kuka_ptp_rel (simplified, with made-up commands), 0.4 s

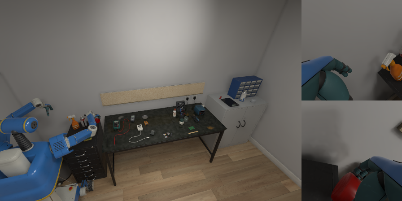R joints 51 48 -37 62 35 -69 58, 739 -397 76, 3 5 -100, 79 -61 -1, 60, tips 15 9 124, 21 84 126, 4 85 125. L joints 94 43 -53 91 67 -98 63, 611 34 402, 0 0 -100, -100 0 0, 96, tips 15 12 123, 21 -106 124, 4 -106 125. Torso joints 494. Base. Camera -873 -756 1328, 82 -22 -53, -26 -97 0

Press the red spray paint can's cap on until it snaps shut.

R: PTP_REL {A1 -10.62, A2 4.54, A3 8.04, A4 13.54, A5 8.64, A6 7.93, A7 2.83}
R: GRIP(45.8)
L: PTP_REL {A1 -0.07, A2 0.07, A3 0.02, A4 0.01, A5 0.01, A6 0.06, A7 -0.05}
